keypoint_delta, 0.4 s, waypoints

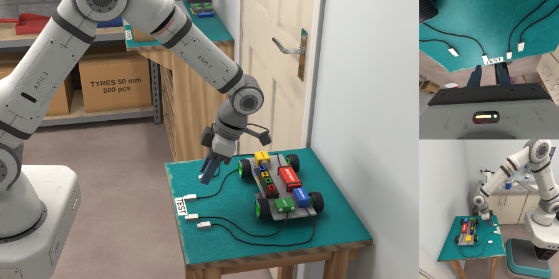R -14 698 1035, -39 92 0, 1 1 -100, 35. Camera 784, 0 50 86, 100 1 0

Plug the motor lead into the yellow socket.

R495523526490497489501496489
